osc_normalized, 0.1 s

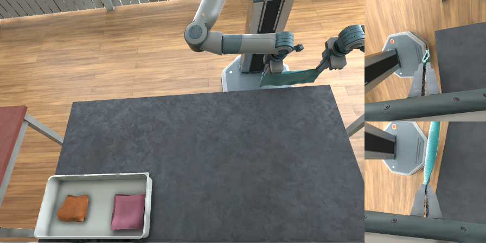R 446 -123 113, -24 0 -97, 97 -1 -24, 5. L 448 122 112, -23 0 -97, 97 -1 -23, 4. Base. Camera 1169 -432 1056, -45 -10 -89, 1 99 -12

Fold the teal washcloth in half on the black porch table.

[0.098, 0.004, -0.029, 0.003, 0.044, -0.001, 0.97, 0.100, 0.003, -0.026, -0.012, 0.028, -0.012, 0.97, 0.000, 0.000, 0.000]
